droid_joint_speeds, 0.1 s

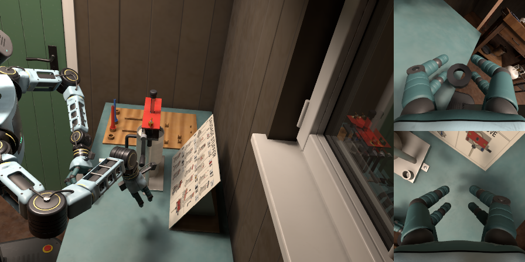R joints 92 66 -95 114 -102 70 -55, 506 -250 909, 33 9 -94, 26 -97 0, 34, tips 19 -25 131, 19 25 131, -19 25 131, -19 -25 131. L joints 73 35 -111 116 -65 8 -114, 310 -108 841, -9 -90 -42, -88 -13 46, 39, tips 19 28 131, 19 -27 131, -19 -30 132, -19 29 131. Torso joints 647. Base. Camera 263 -1161 1870, 34 75 -57, 94 -33 13

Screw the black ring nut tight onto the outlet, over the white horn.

[0.00, 0.00, 0.00, 0.00, 0.00, 0.00, 0.00, 0.69, 0.000, 0.000, 0.000, 0.000, 0.000, 0.000, 0.000, 0.000, 0.000, 0.000, 0.000, 0.000, 0.32, 0.22, -0.43, 0.31, 0.53, -0.41, 0.80, 0.65, 0.000, 0.000, 0.000, 0.000, 0.000, 0.000, 0.000, 0.012, -0.001, 0.000, 0.000, 0.000, 0.000, 0.000, 0.000, 0.00]
